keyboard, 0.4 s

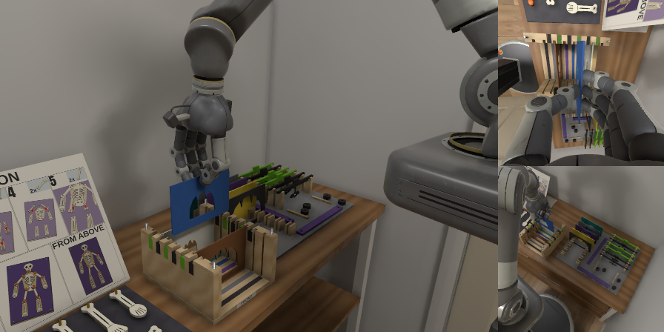R -87 309 777, -8 99 8, -75 -11 66, 0, tips 0 -12 175, 30 9 178, 0 9 178, -30 9 178. Base. Camera 559, 1 35 94, 100 -4 0

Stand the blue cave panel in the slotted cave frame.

> f5
